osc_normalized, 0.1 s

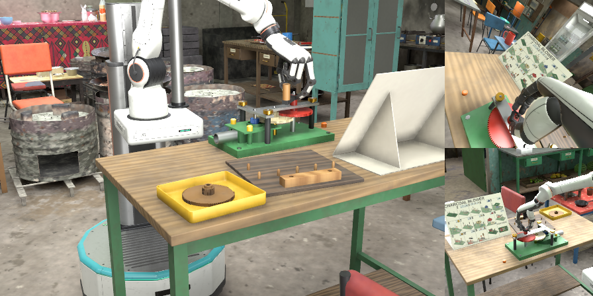R 522 383 132, -1 0 -100, 80 60 -1, 28, tips 21 41 177, 35 90 178, 9 91 177, -15 61 79, -31 60 72. Base. Camera 1936 -417 440, -89 34 -29, 36 93 -1

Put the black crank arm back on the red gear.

[-0.005, 0.010, 0.066, 0.000, 0.000, 0.000, 0.45, 0.001, 0.028, 0.000, -0.001, -0.033, 0.000, 0.000, -0.033, 0.000, 0.000, 0.006, 0.000, -0.006, 0.006, 0.006, 0.000, 0.000, 0.000]
